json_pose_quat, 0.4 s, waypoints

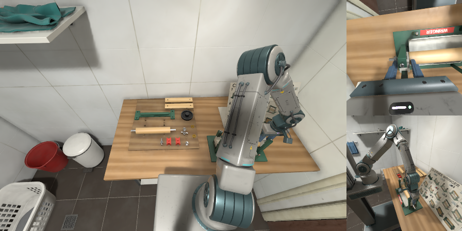R 379 -341 887, -1 -1 -100, -3 100 -1, 37. Base. Camera -1 152 1566, 62 1 -78, 2 -100 0
{"arm": {"position": [0.379, -0.341, 0.887], "rotation": [0.004, 0.017, -1.000, 0.003], "gripper": 0.037}, "base": [0.000, 0.000, 0.000]}

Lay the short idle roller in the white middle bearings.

{"arm": {"position": [0.379, -0.341, 0.902], "rotation": [-0.001, 0.017, -1.000, -0.002], "gripper": 0.042}, "base": [0.000, 0.000, -0.001]}
